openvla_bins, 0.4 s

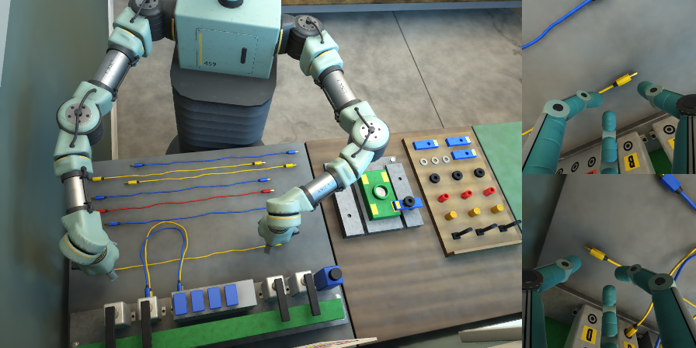R -413 244 1009, -17 43 89, 97 -10 23, 38, tips 0 -46 147, 15 8 146, -15 9 146. L 30 189 1101, -10 42 90, 98 -13 17, 38, tips 0 47 147, 15 -9 147, -15 -9 147. Base. Camera 1134, 13 -42 -90

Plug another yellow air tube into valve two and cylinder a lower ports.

127 136 143 128 128 128 68 128 128 128 128 128 128 128 128 128 127 138 144 128 128 128 70 128 128 128 128 128 128 128 128 128 128 128 128
